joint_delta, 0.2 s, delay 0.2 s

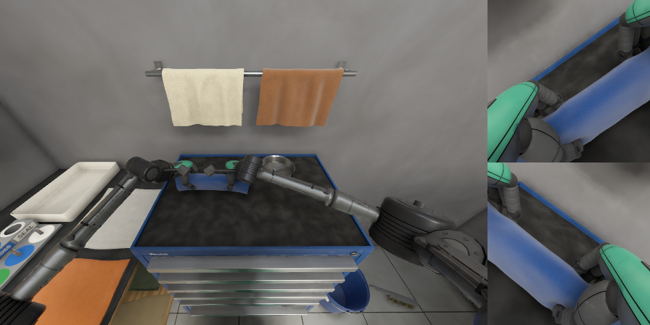R joints 61 22 -75 93 27 -61 66, 547 57 136, 12 21 -97, 97 18 16, 16, tips 16 25 124, 20 59 125, 3 53 126, -12 49 122, -28 90 109. L joints 24 38 -23 105 41 -61 21, 546 187 137, 12 -21 -97, -97 19 -16, 19, tips 15 -29 124, 21 -65 125, 4 -61 125, -13 -59 122, -28 -59 109. Torso joints 361. Base. Head 0 36. Camera 100 0 580, 79 0 -61, 0 -100 0

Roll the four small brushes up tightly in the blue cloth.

R496497499492506502497485t500512497i500494498m501494497r500500500l500500500 L499499498494502499499485t501490497i500505499m500503499r500501499l500500500 B500500500 E499500
